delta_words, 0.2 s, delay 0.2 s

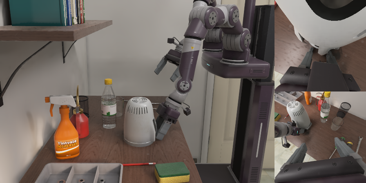R 131 273 1216, -58 75 -34, -63 -15 76, 94. L 84 468 996, -45 88 -13, -28 0 96, 47. Camera 1246, 0 28 96, 100 -1 0

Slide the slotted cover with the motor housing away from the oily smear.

R right 0 tipaway 0 L left 5 up 4 near 2
